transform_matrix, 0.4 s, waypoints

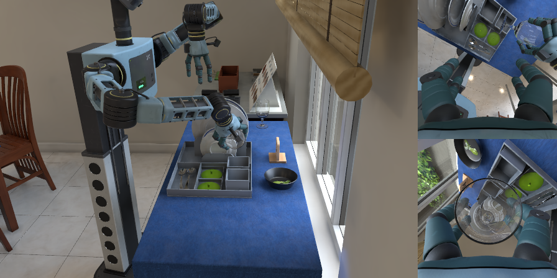R 491 -80 1030, 6 64 -76, -72 -50 -48, 61, tips 19 -38 131, 19 40 131, -19 40 131, -19 -39 131. L 345 -1 1230, 0 0 -100, 66 -75 0, 95, tips 19 56 131, 19 -55 131, -19 -55 131, -19 55 131. Base. Camera 785 -1265 1591, -28 86 -42, 96 29 -4
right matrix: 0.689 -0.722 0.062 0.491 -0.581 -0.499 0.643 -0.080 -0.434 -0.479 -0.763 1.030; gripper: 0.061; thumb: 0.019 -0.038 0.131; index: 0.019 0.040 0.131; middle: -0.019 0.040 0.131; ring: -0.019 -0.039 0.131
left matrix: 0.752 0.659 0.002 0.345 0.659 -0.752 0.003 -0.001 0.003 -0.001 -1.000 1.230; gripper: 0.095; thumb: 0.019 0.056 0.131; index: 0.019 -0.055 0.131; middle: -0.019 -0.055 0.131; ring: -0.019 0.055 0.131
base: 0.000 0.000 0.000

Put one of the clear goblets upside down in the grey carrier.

right matrix: 0.525 -0.848 -0.071 0.439 -0.262 -0.241 0.934 -0.053 -0.809 -0.472 -0.349 1.031; gripper: 0.046; thumb: 0.019 -0.016 0.126; index: 0.019 0.009 0.125; middle: -0.019 0.005 0.122; ring: -0.019 -0.007 0.124
left matrix: 0.752 0.659 0.003 0.345 0.659 -0.752 0.003 0.000 0.004 -0.001 -1.000 1.230; middle: -0.019 -0.056 0.131; ring: -0.019 0.056 0.131
